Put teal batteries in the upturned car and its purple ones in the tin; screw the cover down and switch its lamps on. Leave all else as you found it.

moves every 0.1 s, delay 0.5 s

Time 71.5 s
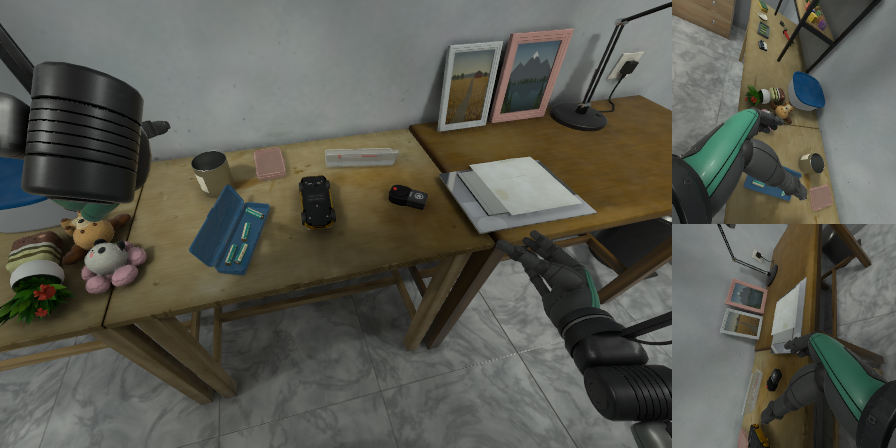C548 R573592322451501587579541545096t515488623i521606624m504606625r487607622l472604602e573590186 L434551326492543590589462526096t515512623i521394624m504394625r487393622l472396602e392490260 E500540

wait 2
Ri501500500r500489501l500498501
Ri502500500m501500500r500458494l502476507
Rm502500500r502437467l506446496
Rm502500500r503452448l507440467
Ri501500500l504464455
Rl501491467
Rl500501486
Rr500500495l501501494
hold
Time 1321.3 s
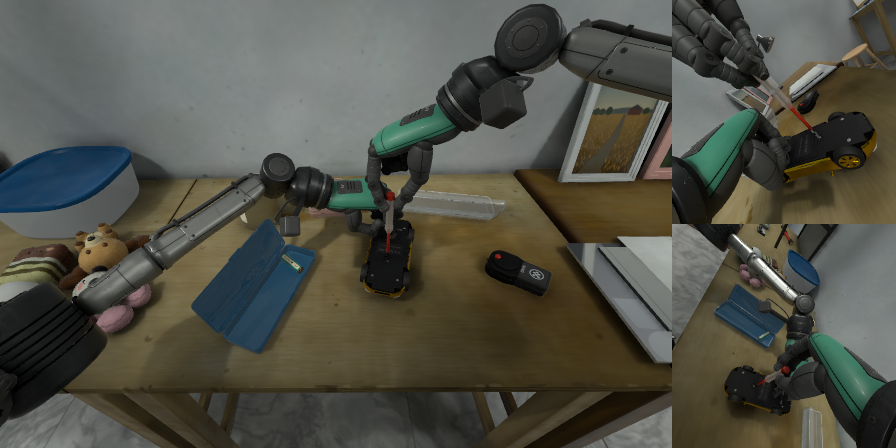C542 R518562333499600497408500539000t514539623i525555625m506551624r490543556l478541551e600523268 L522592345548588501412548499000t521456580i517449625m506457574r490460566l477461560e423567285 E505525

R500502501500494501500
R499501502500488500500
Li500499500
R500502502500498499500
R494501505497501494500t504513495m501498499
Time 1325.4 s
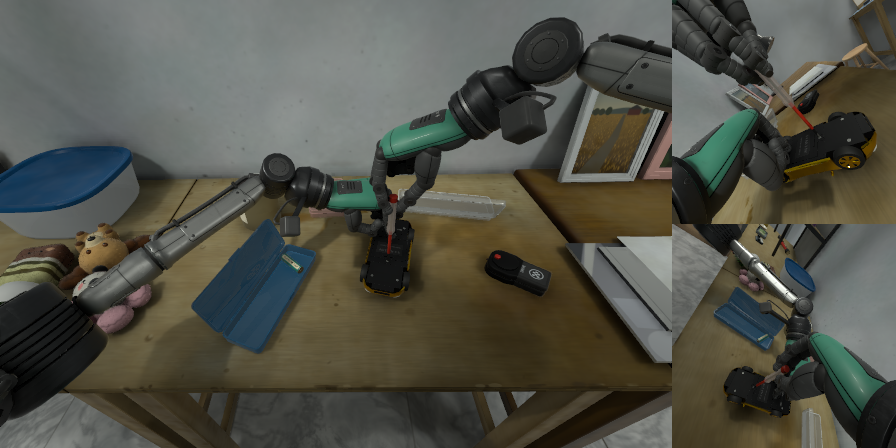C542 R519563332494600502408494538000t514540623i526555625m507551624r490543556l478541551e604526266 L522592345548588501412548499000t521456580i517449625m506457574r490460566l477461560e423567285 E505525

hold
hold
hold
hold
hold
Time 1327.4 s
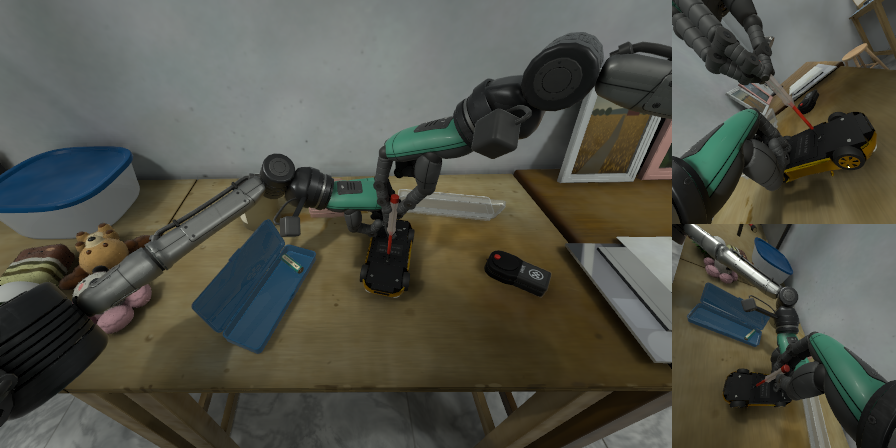C542 R519563332492600504420491560000t514541623i525557626m507551624r490543556l478541551e607523262 L522592345548588501412548499000t521456580i517449625m506457574r490460566l477461560e423567285 E505525

hold
R501508500499502500500
R500508500499503500500
R500508501499504499500
R501508501499504499500
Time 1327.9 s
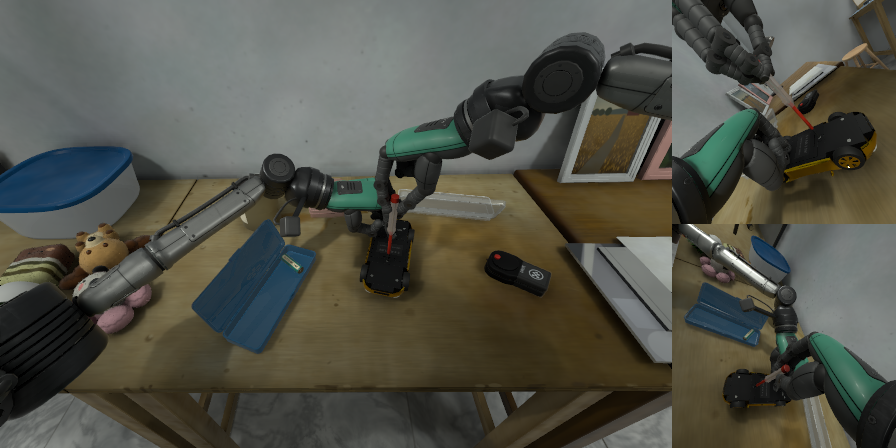C542 R520563332492600505421491561000t514541623i525557626m507551624r490543556l478541551e607523262 L522592345548588501412548499000t521456580i517449625m506457574r490460566l477461560e423567285 E505525

R501508500499505499500t502517493
R501508500500505500500
R501508500500505500500
R501508501499504499500
Ri497487495m499493497
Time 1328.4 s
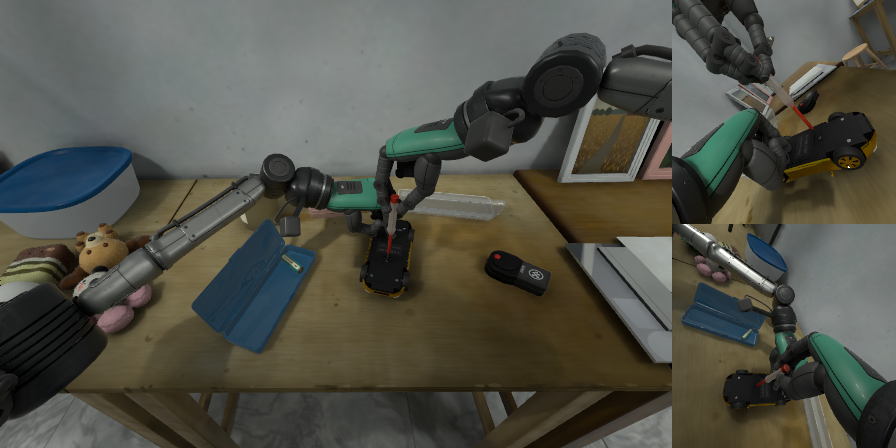C542 R519563332492600505424491564000t514541623i525557626m507551624r490543556l478541551e607522261 L522592345548588501412548499000t521456580i517449625m506457574r490460566l477461560e423567285 E505525

hold
hold
Rt504517493i496488495
hold
R501507501
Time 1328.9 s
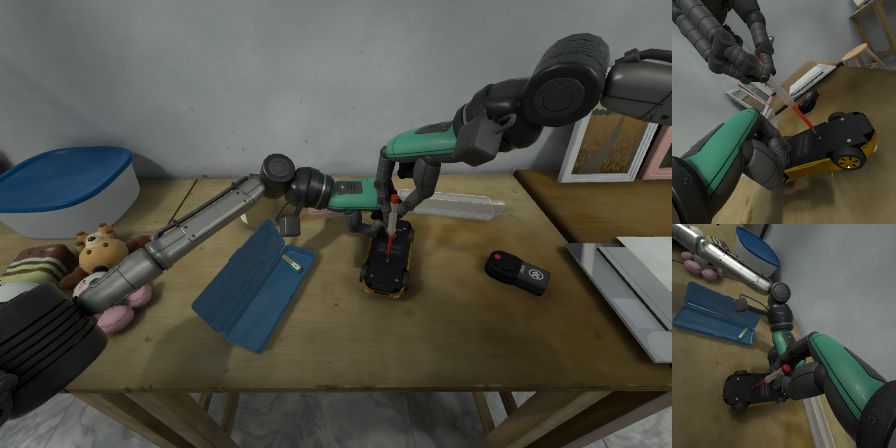C542 R519563332492599507428490569000t514541623i525557626m507551624r490543556l478541551e608522261 L522592345548588501412548499000t521456580i517449625m506457574r490460566l477461560e423567285 E505525

R501506501499498500500t504515494i496489496
R501506501499495500500
R502505502499493500500 Li500501499
R501503502499493499500
R501502502500495499500
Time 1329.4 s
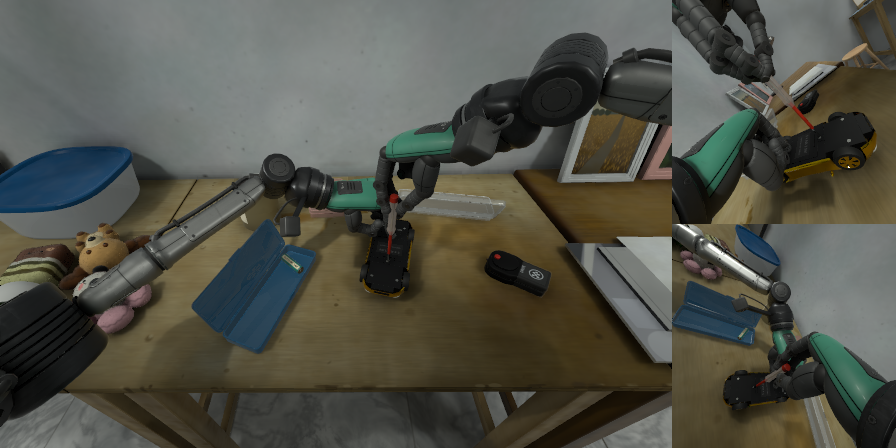C542 R519563332492600506429490569000t514542622i526557625m506549623r490543556l478541551e608522261 L522592345548588501412548499000t521456580i517449625m506457574r490460566l477461560e423567285 E505525

R500501502t503514495m499496498
R501500502 Li500500499
R501499501
R501499501t503513495
Rt503508497i498491497m501498499
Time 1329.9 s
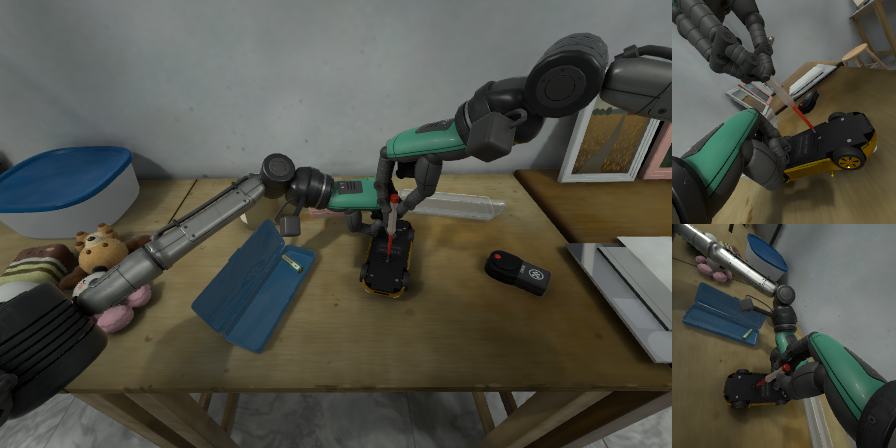C542 R520563331492600505423491563000t514542622i525558626m506549623r490543556l478541551e608523261 L522592345548588501412548499000t521456580i517450625m506457574r490460566l477461560e423567285 E505525

hold
hold
R500500501498500502500m500499499
R500499501497499503500
R501500501497499504500
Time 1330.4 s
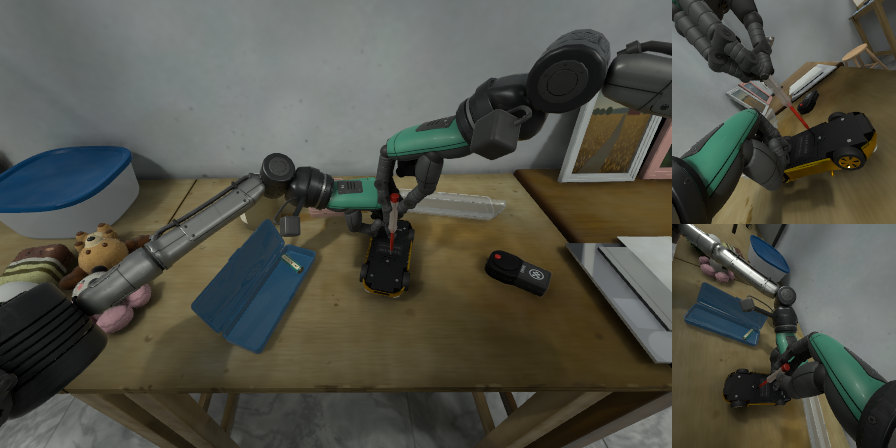C542 R520562331492600505422491562000t514542623i525558626m505549623r490543556l478541551e607523261 L522592345548588501412548499000t521456580i517450625m506457574r490460566l477461560e423567285 E505525

R501501501497500504500
hold
hold
hold
hold
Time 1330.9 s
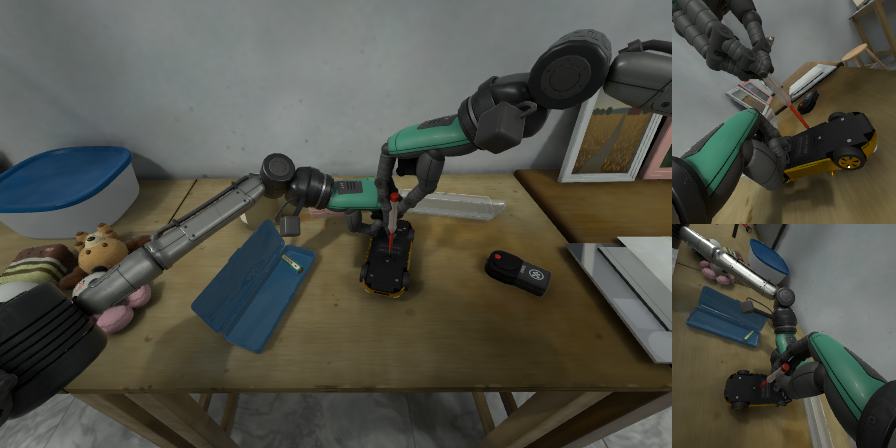C542 R520562331490599503422490561000t514542623i525558626m506549623r490543556l478541551e608523261 L522592345548588501412548499000t521456580i517450625m506457574r490460566l477461560e423567285 E505525

R499501500
hold
R499501500
R500501500
hold
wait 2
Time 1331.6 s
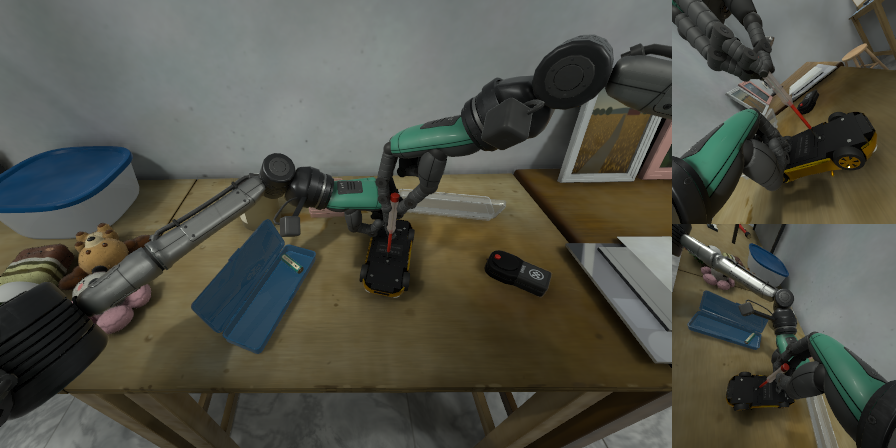C542 R520562331487599501422489562000t514542623i525558626m506549623r490543556l478541551e608524261 L522592345548588501412548499000t521456580i517450625m506457574r490460566l477461560e423567285 E505525

R500501501500497500500 Li500499500
R500501501500494500500
R500501501500493500500
R501501501499494500500t501509496i497490496m500500501
R501501501499496500500
hold
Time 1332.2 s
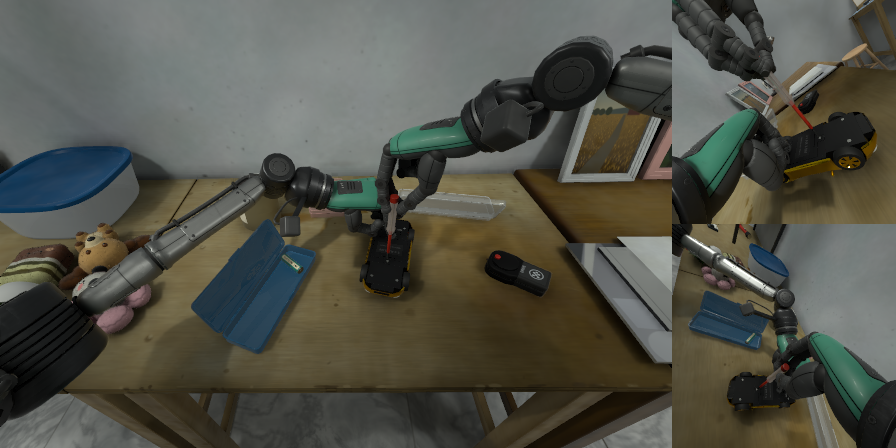C542 R519562331487599501422489562000t514542623i525558626m506549623r490543556l478541551e608524260 L522592345548588501412548499000t521456580i517449625m506457574r490460566l477461560e423567285 E505525

hold
hold
R500500503
R500500504
hold
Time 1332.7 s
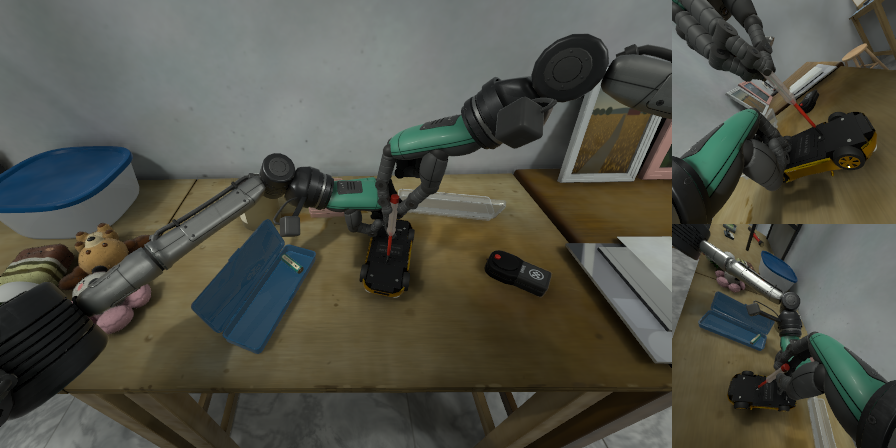C542 R520562331487599499417489554000t514542622i525558626m506549624r490543556l478541551e607526262 L522592345548588501412548499000t521456580i517449625m506457574r490460566l477461560e423567285 E505525

R501501502
hold
Rt502508497m500499499
hold
hold
R500501502
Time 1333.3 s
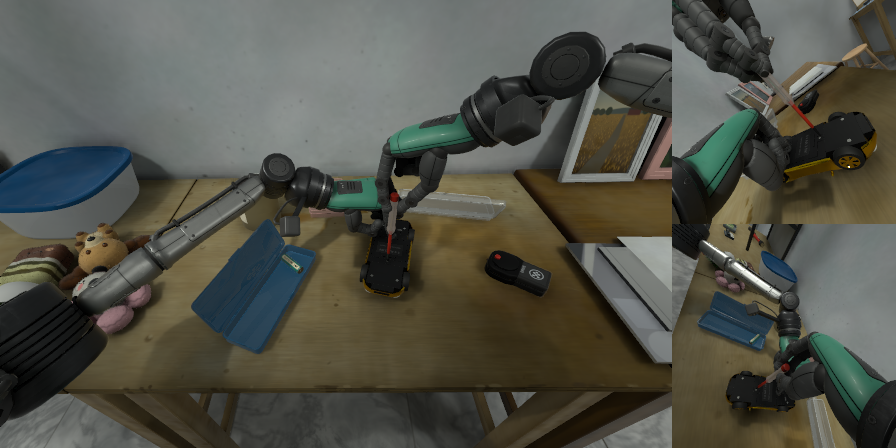C542 R520562332487599499417489554000t514542622i525558626m506549624r490543556l478541551e607526262 L522592345548588501412548499000t521456580i517449625m506457574r490460566l477461560e423567285 E505525

hold
hold
hold
hold
R499500500
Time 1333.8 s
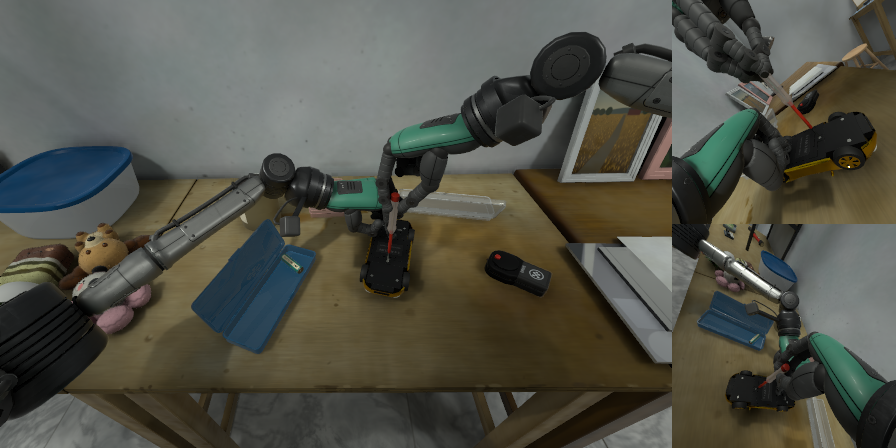C542 R520562332487599499417489554000t514541622i525558626m506549623r490543556l478541551e607526262 L522592345548588501412548499000t521456580i517449625m506457574r490460566l477461560e423567285 E505525

hold
hold
hold
R501501501 Li499500499
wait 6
R500501501
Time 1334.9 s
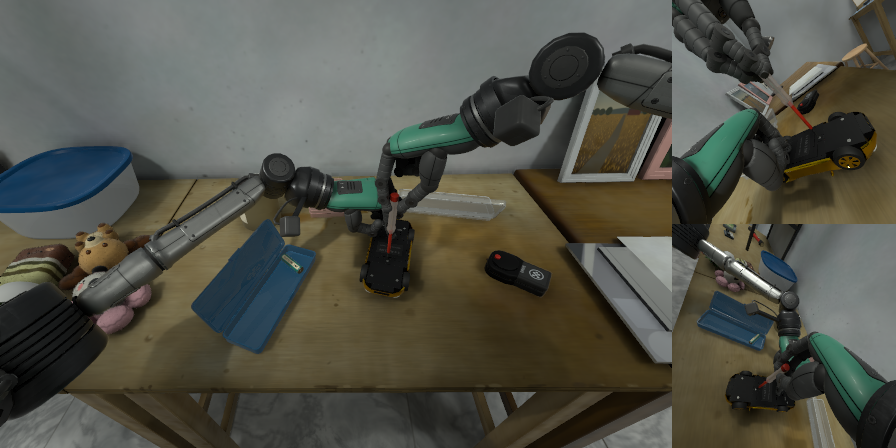C542 R520562332487599499417489554000t514541622i525558626m506549623r490543556l478541551e607526262 L522592345548588501412548499000t521456580i517449625m506457574r490460566l477461560e423567285 E505525

Li500500499
R500502501
hold
R500502501
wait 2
Rt502511496i497489496
Rt502513495m500499499
Rt502514495i496487496m500498499
Rt502512495i496488496m500498499
hold
Rt502513495i497486495m500497499
R500502501500501499500
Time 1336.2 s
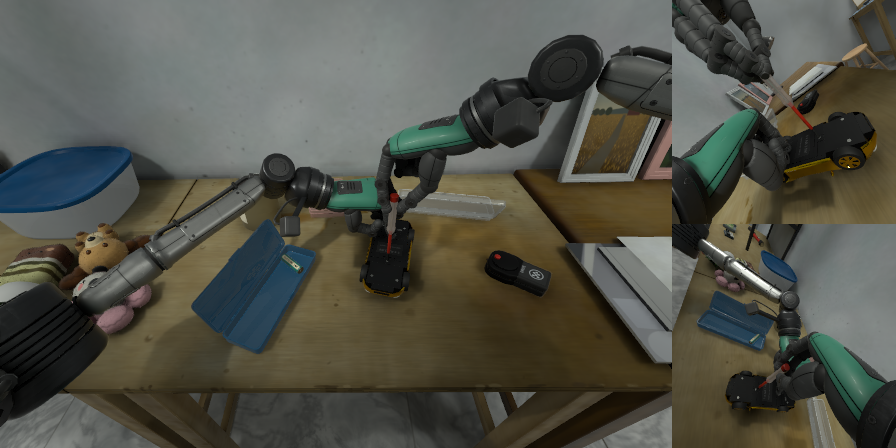C542 R520563332487599499417489554000t514541622i525558626m506549623r490543556l478541551e607526262 L522592345548588501412548499000t521456580i517449625m506457574r490460566l477461560e423567285 E505525

R499502502499503499500e499493500
R499502502498506499500t502515495i496486495m500496499e499492500
R499502502498509499500
R499503502499505499500
R500503501500500500500
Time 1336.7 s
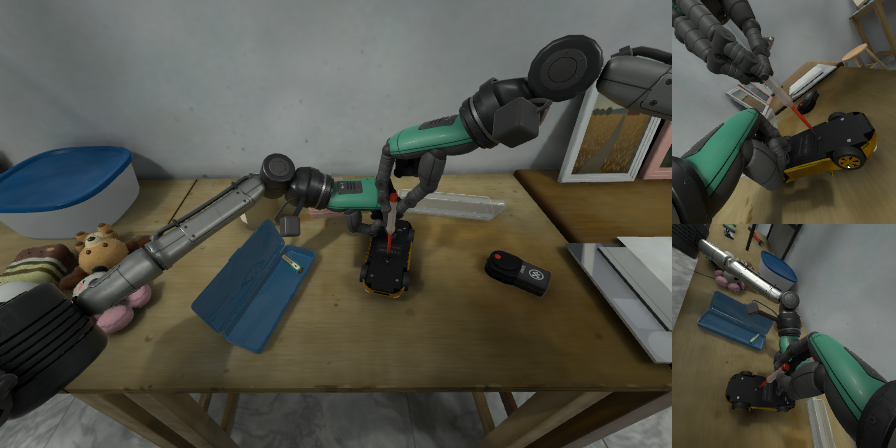C542 R520563332487599499417489554000t514542622i525558626m506549623r490543556l478541551e607526262 L522592345548588501412548499000t521456580i517449625m506457574r490460566l477461560e423567285 E505525

R504503497503497503500t502515493m499494496
R508503492506499506500
R507503493506501505500
hold
R500502501501495500500
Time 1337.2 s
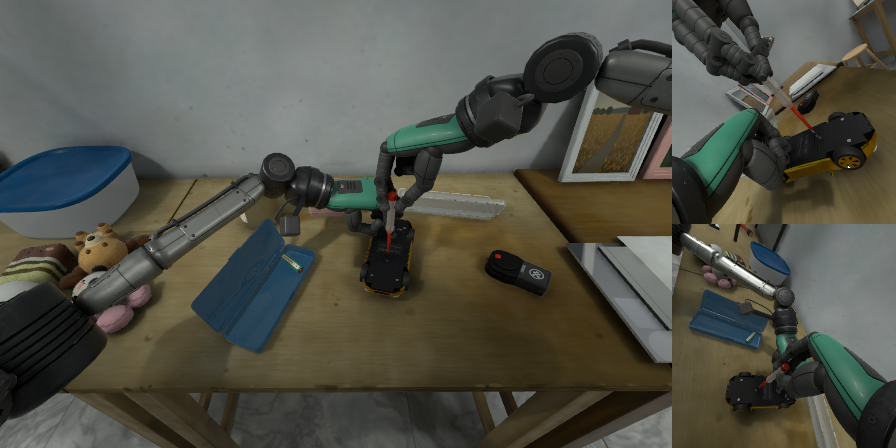C542 R519562332488599499422491562000t514542623i526558626m506549624r490543556l478541551e606523262 L522591345548588501412548499000t521456580i517449625m506457574r490460566l477461560e423567285 E505525

R500502502500489500500
R500502502500491500500
R500502502499497499500
R496502505496501496500
R493502509493501494500
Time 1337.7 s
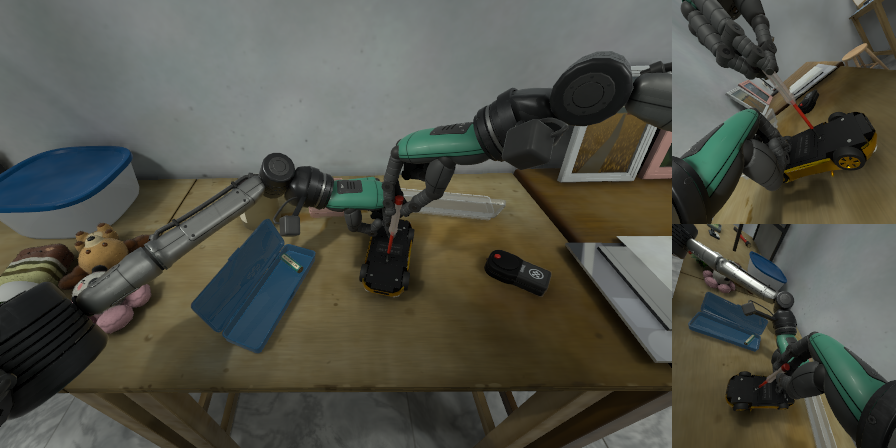C542 R521563330482598506422482560000t514542623i526557626m505548624r490543556l478541551e611525257 L522591345548588501412548499000t521456580i517450625m506457574r490460566l477461560e423567285 E505525

R494502509494499495500
hold
R501503501499502499500
R502503499501505500500
R502502498502504502500
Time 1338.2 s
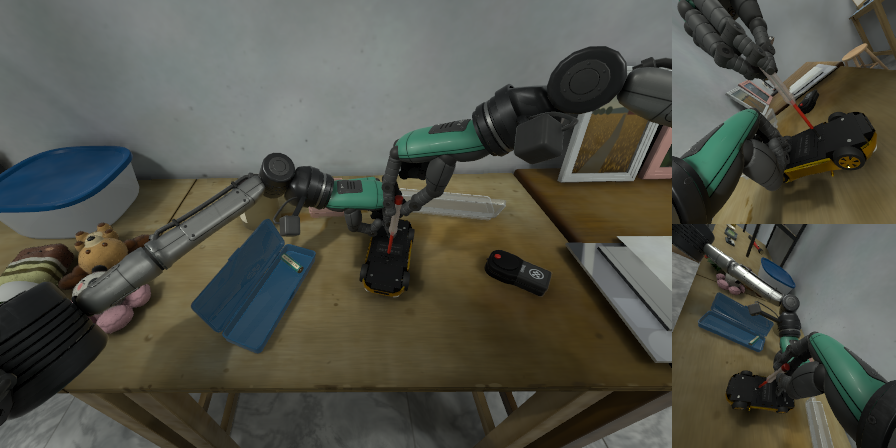C542 R520562331484599503416485553000t514542622i526557626m505548623r490543556l478541551e609526260 L522591345548588501412548499000t521456580i517449625m506457574r490460566l477461560e423567285 E505525

R503503497503502503500
hold
hold
hold
R500502501
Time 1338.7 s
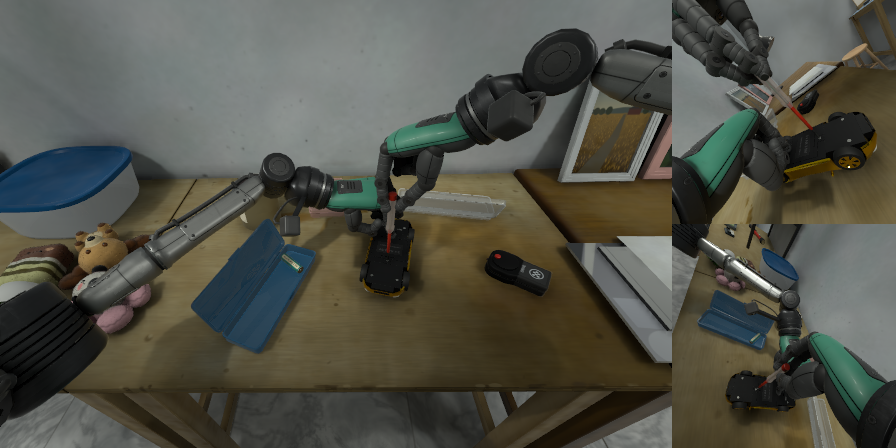C542 R519562332488599498417491555000t514542622i526557626m505548624r490543556l478541551e606525263 L522591345548588501412548499000t521456580i517449625m506457574r490460566l477461560e423567285 E505525

hold
Rt503514495i496488496
R500499501t503512496m501495498
R500497501t503511496i497489496m501496498
Rt502510496i497489496
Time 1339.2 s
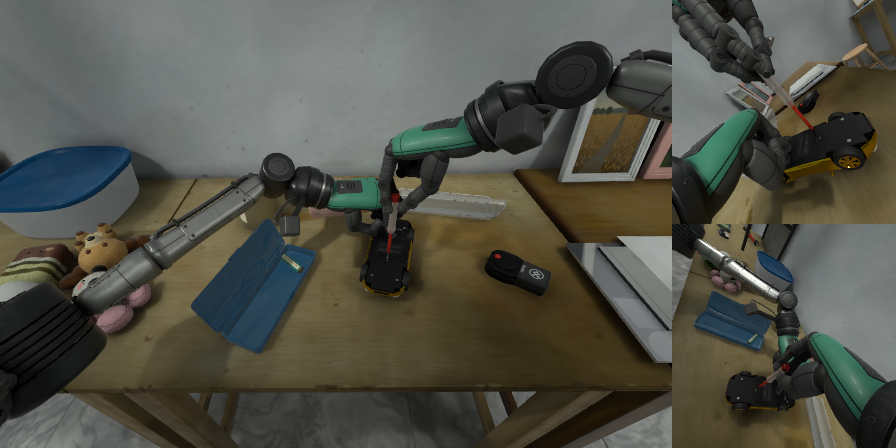C542 R520562331485599502418487556000t514542622i525557626m505548624r490543556l478541551e608525261 L522591345548588501412548499000t521456580i517449625m506457574r490460566l477461560e423567285 E505525

Rt500506498i497491497m500499499
hold
Rt500506498
Ri498492497m500501500
R501498501t500506498m500501501 L498502501
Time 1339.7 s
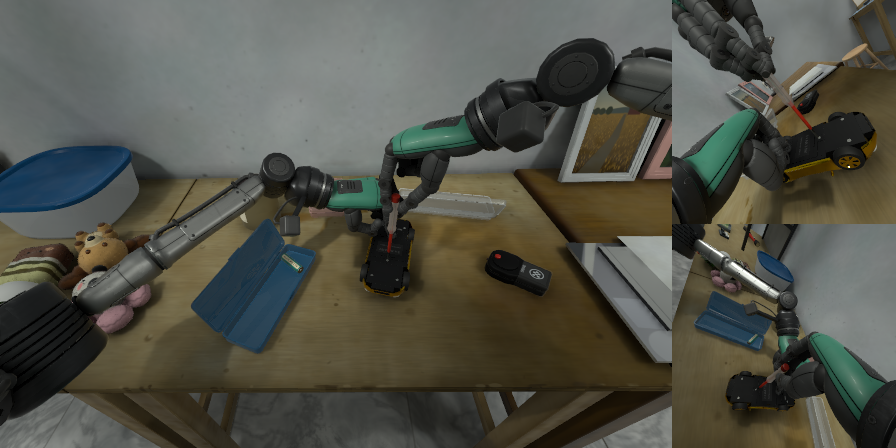C542 R520562331485599501418487556000t515541623i525558627m506548624r490543556l478541551e608525261 L522591345548588501412548499000t521456580i517449625m506457574r490460566l477461560e423567285 E505525

R501494501 L495492503
R500490501 L490480505498499500500
R499489500e499493500 L486471505494497497500
R499489499e499493500 L480469504487495494500i500499500
R500490500e499494500 L474473504478492491500
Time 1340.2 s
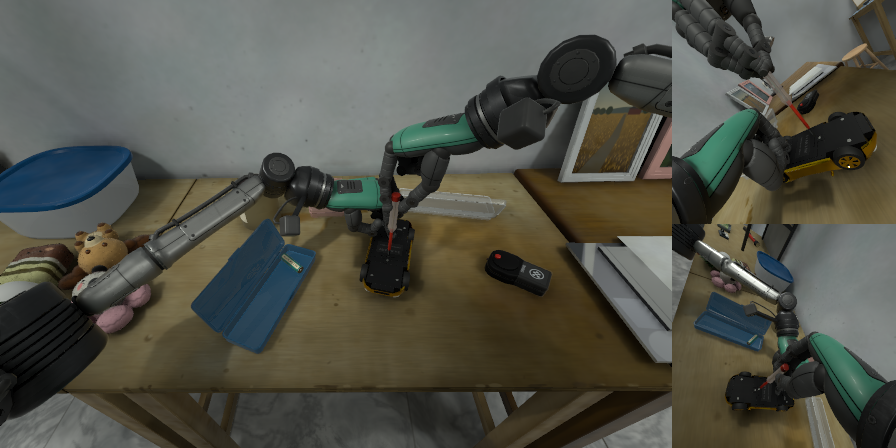C542 R520562331485599501418487556000t514541623i525559627m506547623r490543556l478541551e608525261 L522591345548588501412548499000t521456580i517449625m506457574r490460566l477461560e423566285 E505525

R500490500 L470474505473490489500i500499500
R500490500 L468476505471489488500i500499500
R500490500 L470477502471489487500i500499500
R500490500 L475479500471489487500i500499500e482502489
R500492499 L482484496471490487500i500499500e481503487
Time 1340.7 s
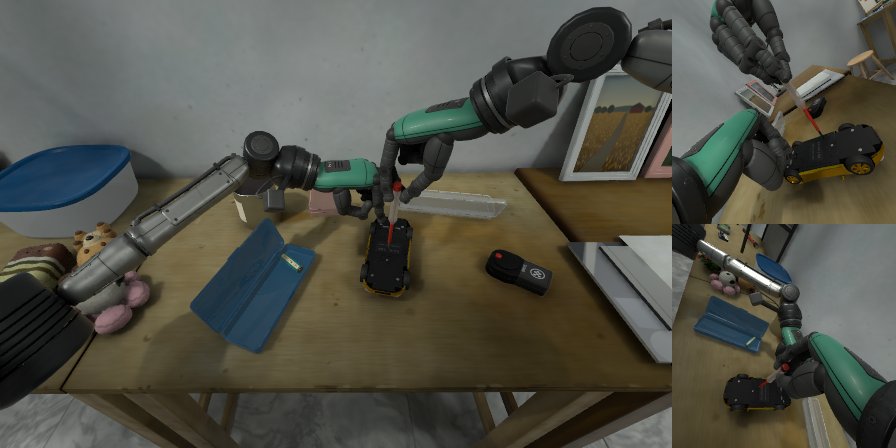C542 R520557331485599501418487556000t514541623i525559626m506548624r490543556l478541551e608523260 L516582346551586495414550492000t521456580i517453624m506457574r490460566l477461560e419563285 E505525

L489488493472490488500i499497501
L495492489471489488500
L499493487471489488500i500498501
R500500500 L501495485471489488500i500498501
L502496484472489487500
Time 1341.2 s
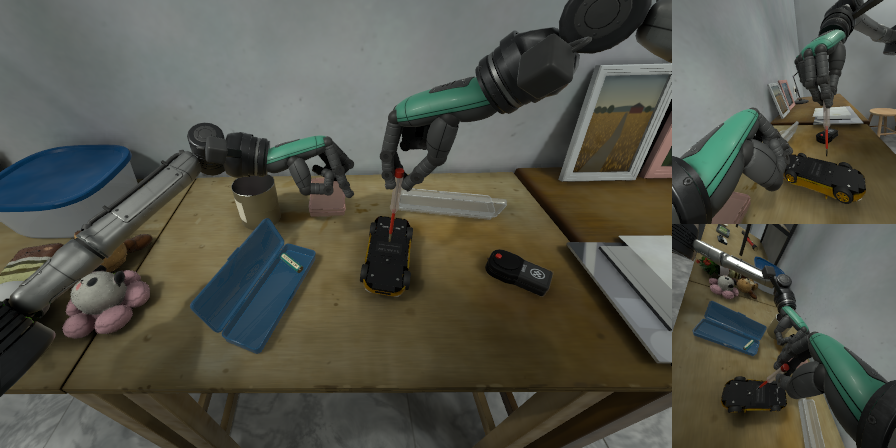C542 R520552331485599501418487556000t514541623i525559626m506548624r490543556l478541551e607521260 L503569347570565469430551451000t521457580i518455623m506457574r490460566l477461560e411564281 E505525

L503496483472489487500
L503496483472489488500e479497480
L503496487478492491500
L501498493489496495500
hold
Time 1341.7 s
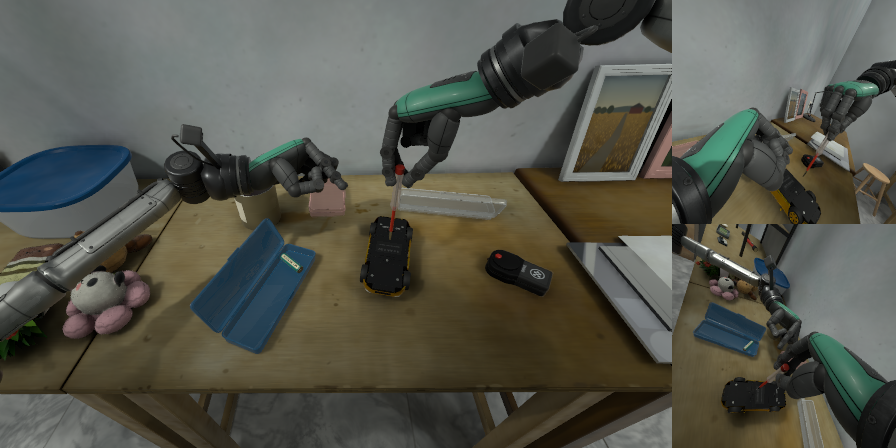C542 R520551331485599501418487556000t514541623i525559626m506548624r490543556l478541551e607520260 L500563342586530460451529418000t521456580i518453624m506457574r490460566l477461560e401567272 E505525

Rt499506498r500500501 L500500500
hold
hold
hold
R500499499
